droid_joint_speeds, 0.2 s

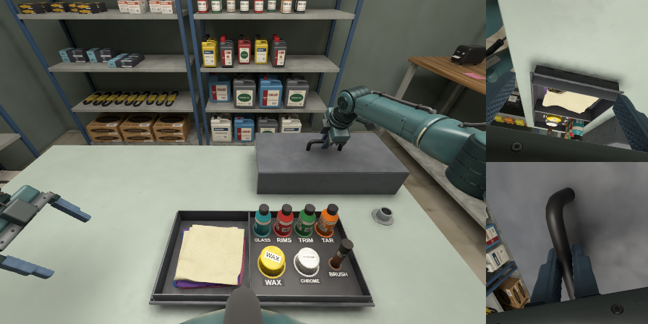R joints 84 27 -89 45 80 -63 -70, 707 -282 133, 40 0 -92, -92 0 -40, 13. L joints 82 94 -94 111 121 -72 -83, 333 358 150, -1 -57 -82, 100 -1 0, 108. Torso joints 426. Base. Head 0 40. Camera 115 0 544, 77 0 -64, 0 -100 0

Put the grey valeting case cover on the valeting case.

[0.10, 0.04, 0.04, 0.08, 0.00, -0.14, 0.02, 1.00, 0.00, 0.00, 0.00, 0.00, 0.00, 0.00, 0.00, 0.02, 0.000, 0.000, 0.000, 0.00, 0.00, 0.00]
